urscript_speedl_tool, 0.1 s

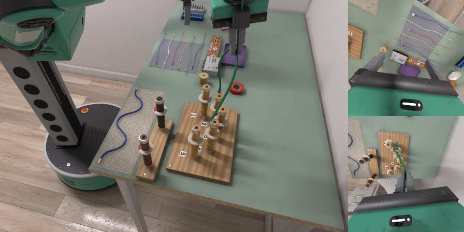R 145 339 502, 14 99 0, 99 -14 2, 5. L 42 450 900, 0 100 0, -1 0 100, 110. Base. Camera 1498, -1 76 65, 100 1 0

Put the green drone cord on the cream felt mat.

speedl(in_tool([-0.022, -0.137, -0.186, -0.03, -0.02, 0.07]), a=5) # right
rq_move(255) # right
speedl(in_tool([0.000, 0.000, 0.000, 0.00, 0.00, 0.00]), a=5) # left
rq_move(0) # left
set_base([0.000, 0.000, 0.00])
